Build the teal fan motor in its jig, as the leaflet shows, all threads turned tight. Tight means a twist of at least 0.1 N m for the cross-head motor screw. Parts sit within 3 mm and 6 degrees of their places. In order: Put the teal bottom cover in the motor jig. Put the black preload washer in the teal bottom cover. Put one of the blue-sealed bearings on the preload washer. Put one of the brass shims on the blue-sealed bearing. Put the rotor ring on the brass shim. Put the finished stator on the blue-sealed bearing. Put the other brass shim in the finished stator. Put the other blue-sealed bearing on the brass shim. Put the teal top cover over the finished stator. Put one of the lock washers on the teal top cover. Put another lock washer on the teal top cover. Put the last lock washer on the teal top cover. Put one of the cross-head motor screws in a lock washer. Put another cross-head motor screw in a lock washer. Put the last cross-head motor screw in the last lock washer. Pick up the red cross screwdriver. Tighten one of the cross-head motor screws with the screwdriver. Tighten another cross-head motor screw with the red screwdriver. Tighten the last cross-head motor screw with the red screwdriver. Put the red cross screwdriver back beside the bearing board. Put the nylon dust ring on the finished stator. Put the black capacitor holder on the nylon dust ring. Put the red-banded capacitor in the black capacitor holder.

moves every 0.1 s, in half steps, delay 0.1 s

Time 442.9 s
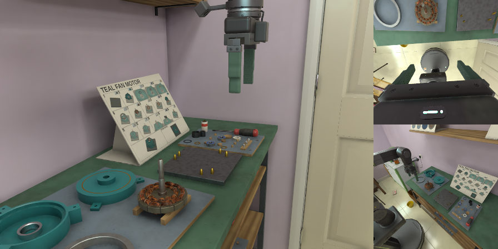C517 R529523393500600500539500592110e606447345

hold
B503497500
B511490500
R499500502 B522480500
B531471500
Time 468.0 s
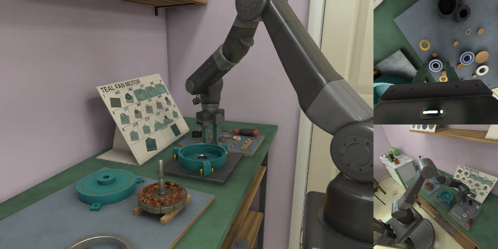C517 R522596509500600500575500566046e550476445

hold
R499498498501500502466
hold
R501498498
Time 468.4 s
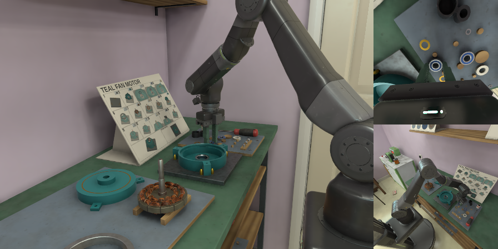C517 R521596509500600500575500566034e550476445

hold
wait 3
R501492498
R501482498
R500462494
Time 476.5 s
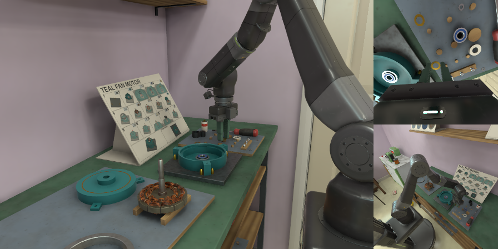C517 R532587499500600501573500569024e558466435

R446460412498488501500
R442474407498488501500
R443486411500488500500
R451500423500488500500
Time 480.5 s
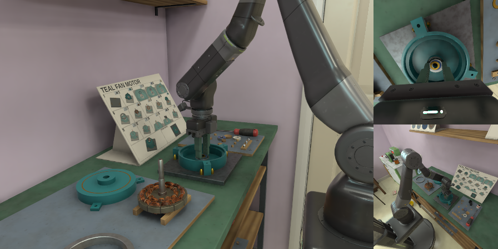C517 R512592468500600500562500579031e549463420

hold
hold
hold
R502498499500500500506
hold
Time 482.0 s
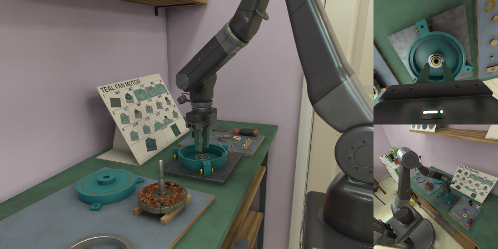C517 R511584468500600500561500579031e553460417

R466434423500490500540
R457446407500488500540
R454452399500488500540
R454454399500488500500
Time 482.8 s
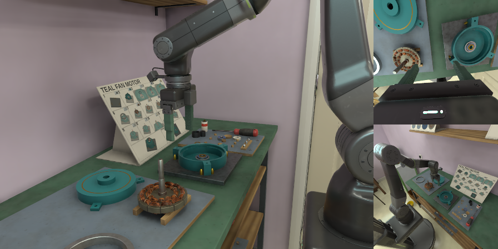C517 R495561434500600501549499587090e563452394

R448482392498486501500
R448492392498486501500
R448504392498486501500
R448514392500486500500
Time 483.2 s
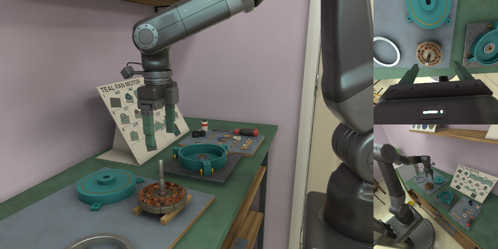C517 R483556408500600501538499592090e562452387

R449526394500488500500
R451536396498488501500
R452544400498486501500
R453550401498486501500
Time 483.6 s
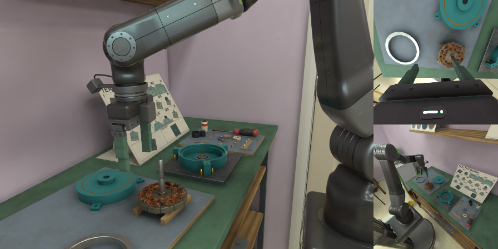C517 R472561385500600501529499596090e552456380

R454558405498488501500
R456564411498488501500
R461568422499490502500
R470570436499492502500
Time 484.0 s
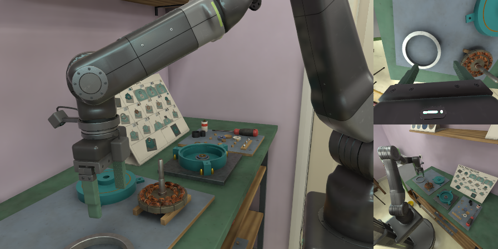C517 R462573364501600501520499598090e539463370

R482566462
R492556481498498501500
R499536496
R500518500
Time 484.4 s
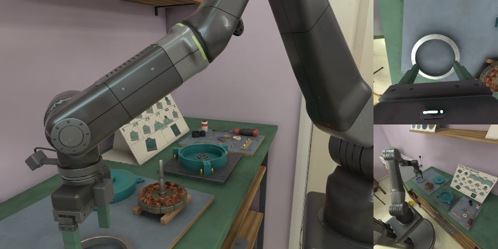C517 R458587354500600501516499599090e530471363

R502506501
hold
hold
hold
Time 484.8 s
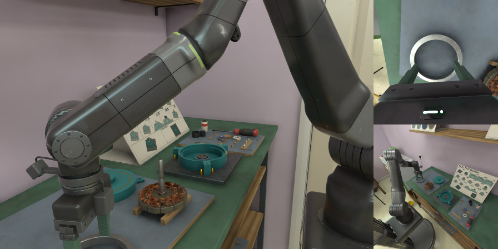C517 R458589354500600500516500599090e529472362

hold
hold
R503498503
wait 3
R501504502
R501510502
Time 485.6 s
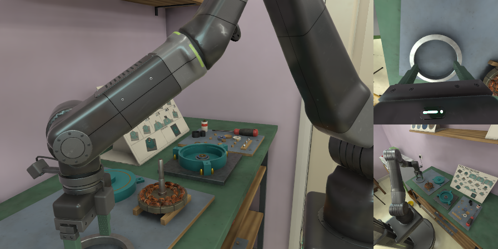C517 R458589355500600500516500599090e529472363

R503518503
R503524503
R503526503
R502522501500500500520
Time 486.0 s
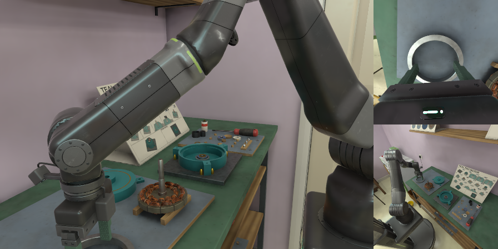C517 R458592355500600500516500599090e527474362

R502514501
R502506501
hold
hold
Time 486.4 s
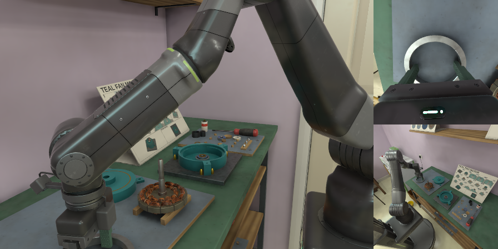C517 R457597355500600500516500599090e526475362

hold
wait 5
R502492501
R501482502
R501464510
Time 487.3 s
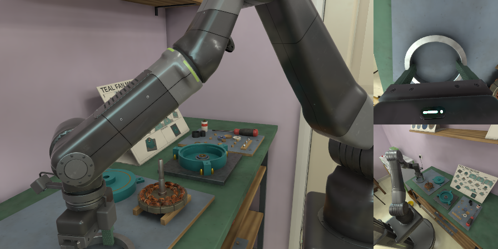C517 R458597355500600500516500599103e526475362

R499448525
R497442553
R493446580
R491450601
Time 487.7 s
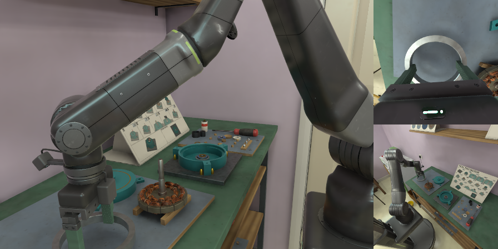C517 R457588361500600500516500599103e529471366

R493456613
R497464620
R506472622
R514480621
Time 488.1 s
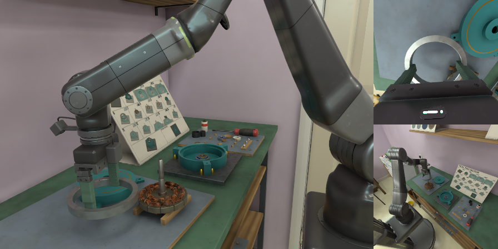C517 R455580384500600500516500599103e531468378

R522486621
R531492620
R541494619
R550494614
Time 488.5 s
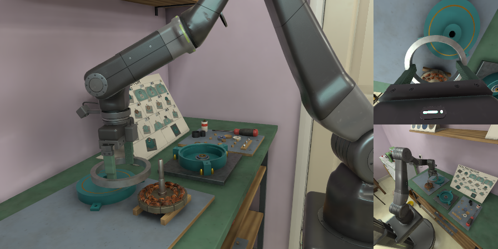C517 R459578410500600500516500599103e533466390

R559492610
R568492605
R577492600
R584494591
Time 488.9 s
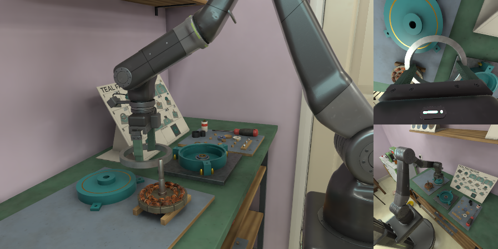C517 R473577437500600500516500599103e538464401

R591494585
R596494579502500499500
R598492573
R595494563
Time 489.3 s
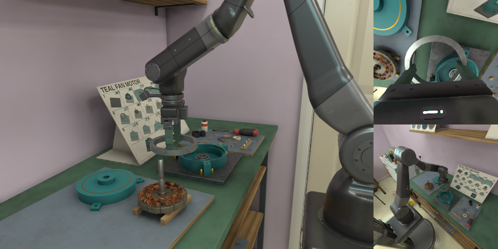C517 R492577456500600500516500599103e547461409

R585496553
R569504540
R551512528
R530522516
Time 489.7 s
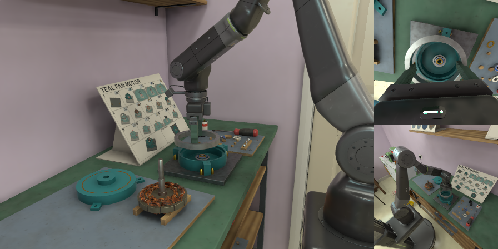C517 R507577466500600500516500599103e555458414

R517528507
R507520502
R504508499
R503500497
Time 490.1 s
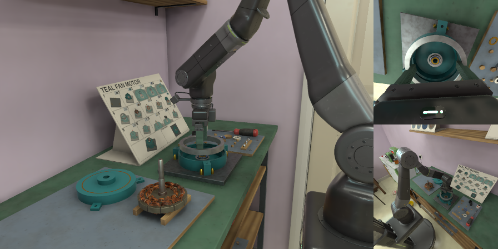C517 R511583469500600500516500599103e553460417

R501498498
hold
hold
hold
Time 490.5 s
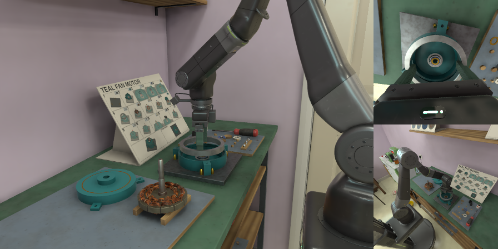C517 R512584469500600500516500599103e553460417

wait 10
R503504497
R503512495
R503514495
R501512498
R501510498
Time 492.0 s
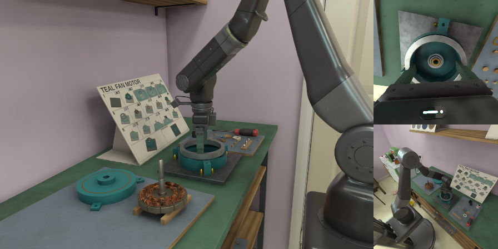C517 R512586468500600500516500599103e552461418

R501508498
hold
R502498499
hold
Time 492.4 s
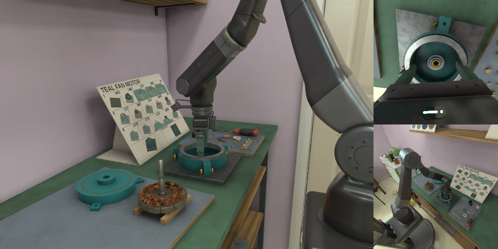C517 R512589468500600500516500599103e550462419

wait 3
R502496499500500500490
hold
hold
R501496498
hold
hold
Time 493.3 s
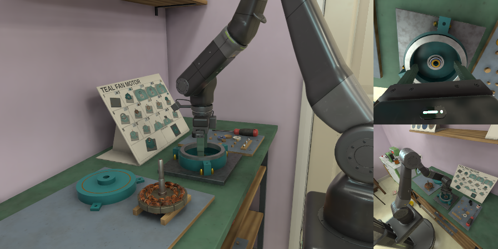C517 R512589468500600500516500599093e551462419

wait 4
R501500496
hold
hold
hold
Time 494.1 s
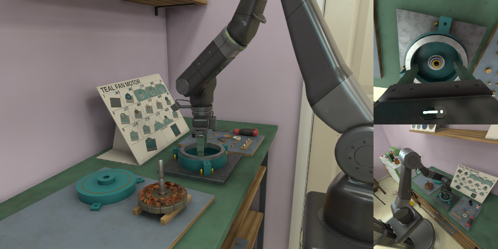C517 R512589468500600500516500599093e550462419

R502492499
R501482498
R500464492
R495448483500500500460
R486440460500498500460
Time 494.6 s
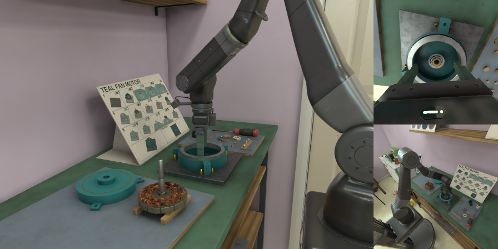C517 R512585467500600500516500599093e552460417

R476440434500496500460
R467448414500494500500
R462454403500492500460
R461460399500494500460
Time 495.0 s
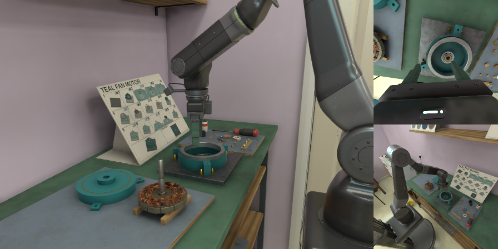C517 R507573455500600501513499599068e559455406

R461460399498494501500
R461460399498494501500
R461460399498492501500
R460464397498492501500
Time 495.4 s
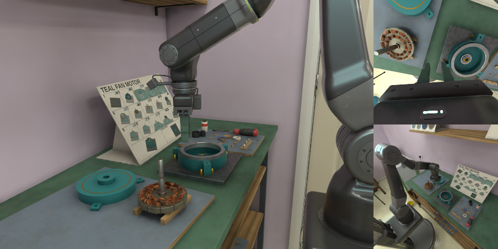C517 R499566436500600501509499600029e563452396

R460470397498494501500
R460478404500494500500
R465488412500492500500
R474506435
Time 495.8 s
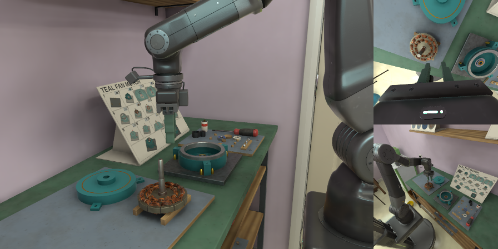C517 R489558412500600501503499600028e565451388

R483518459
R492518481
R498512494498500501500
hold
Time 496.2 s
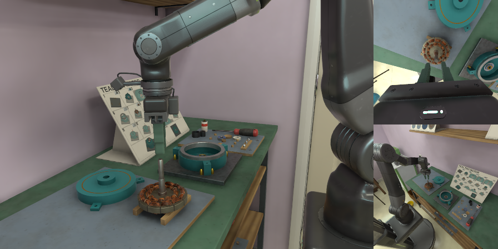C517 R485560402500600501501499600028e561452386

R502502501
hold
hold
R502498499
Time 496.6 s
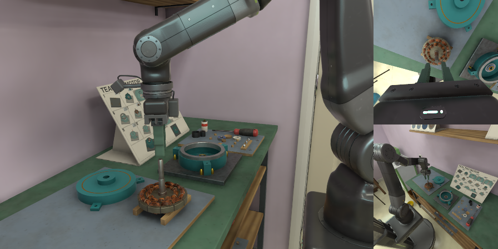C517 R485561402500600501501499600028e561452386

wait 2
R501504502
R501512502
R499526504
R499538504
R501548504
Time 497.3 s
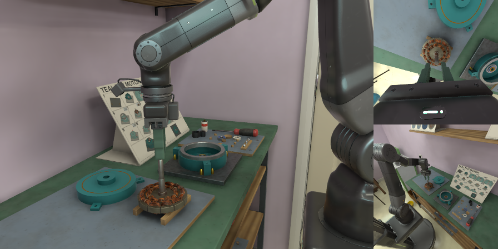C517 R485564402500600500501500600028e559453386

R502548501
R502540499
R500530500
R502518501
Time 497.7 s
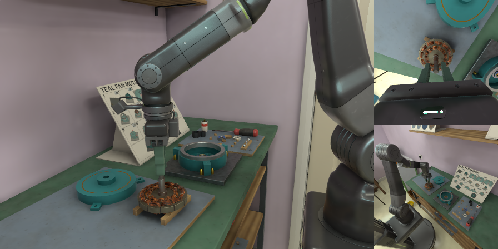C517 R484574402500600500501500600028e553455386

R502508501
hold
hold
R502498499500500500472
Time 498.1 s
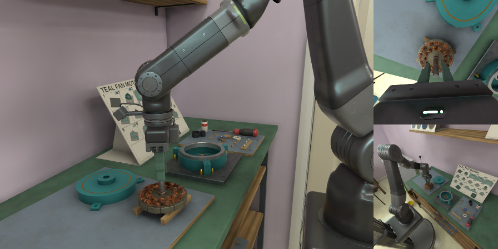C517 R485577402500600500501500600028e551456386

hold
hold
hold
hold
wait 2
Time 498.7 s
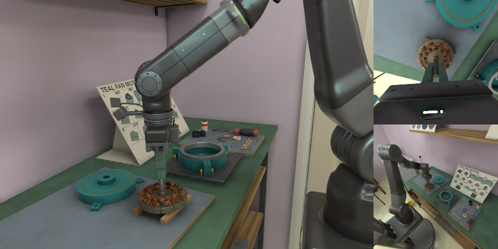C517 R485577402500600500501500600012e551456386

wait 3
R501498502
hold
hold
R501494502
R501486504
R505468509
R510450518
R520442538
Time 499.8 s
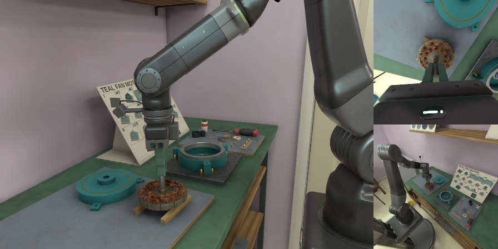C517 R485574404501600500501500600012e552455386

R527438561
R535444581
R541452594
R543458600
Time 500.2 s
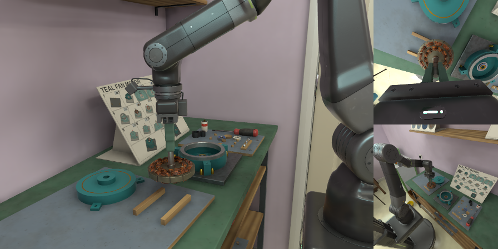C517 R491564418500600500501500600012e561452390

R544460602
R544464602
R546470603
R544474602
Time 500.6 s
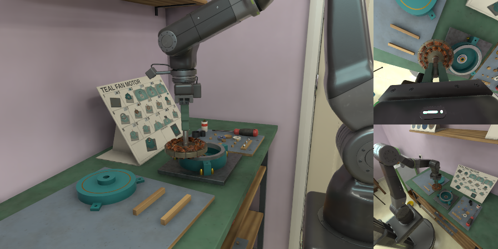C517 R500558440500600500501500600012e566451396

R543478600
R538480589
R534486577
R526498557
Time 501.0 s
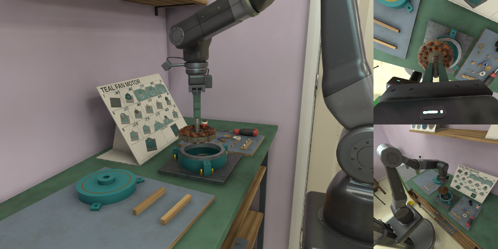C517 R509555460500600500501500600012e567452403

R519508540
R509516522
R505518509
R502510501
